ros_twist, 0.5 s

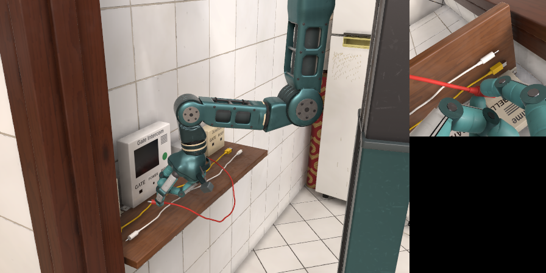R 374 142 96, 52 19 -83, 78 30 55, 20, tips 0 30 106, 11 6 149, -10 6 149. Base. Camera 11 959 611, 28 -89 -36, -96 -29 -1

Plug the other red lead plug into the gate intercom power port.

twist: {linear: {x: 0.010, y: -0.155, z: 0.059}, angular: {x: 0.02, y: -0.12, z: -0.69}}
gripper: {position: 0.016}
thumb: {thumb_x: 0.000, thumb_y: 0.000, thumb_z: 0.000}
index: {index_x: 0.000, index_y: 0.000, index_z: 0.000}
middle: {middle_x: 0.000, middle_y: 0.000, middle_z: 0.000}
cmd_vel: {linear: {x: 0.000, y: 0.000}, angular: {z: 0.000}}
